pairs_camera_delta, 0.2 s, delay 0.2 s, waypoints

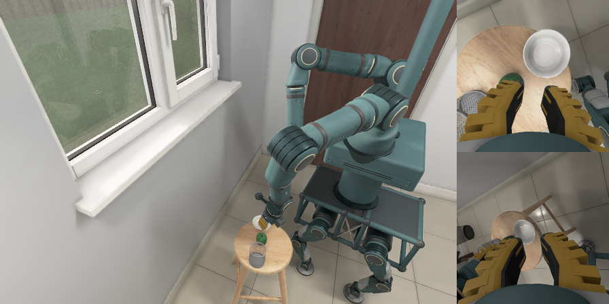R 204 115 1138, -43 84 32, 50 -8 86, 22. L 166 299 1048, -12 66 74, 84 -33 43, 24. Camera 1336, 0 -82 -58

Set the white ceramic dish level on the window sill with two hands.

R: position x=+0 y=+98 z=-17 rotation rx=+3.0 ry=+0.9 rz=+1.3 grip=-2 | L: position x=-25 y=-9 z=+12 rotation rx=+10.2 ry=+0.3 rz=-12.1 grip=-4
